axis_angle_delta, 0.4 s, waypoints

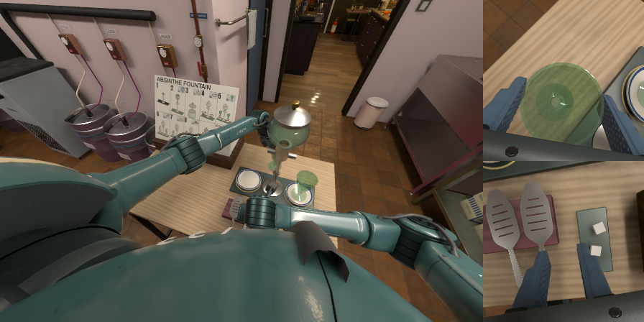R 315 48 114, 31 3 -95, 10 -100 0, 30. L 650 47 127, 27 -46 -85, -86 -51 0, 77. Base. Head 20 49. Camera 103 27 641, 62 23 -75, 35 -94 0

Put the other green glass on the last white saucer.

right position: -3.1 3.8 -4.0; rotation: -0.05 -0.46 -0.89 3.3
left position: -3.6 4.0 3.0; rotation: 0.18 -0.97 0.17 0.1; gripper: 7.4
base: 0.0 0.0 0.0
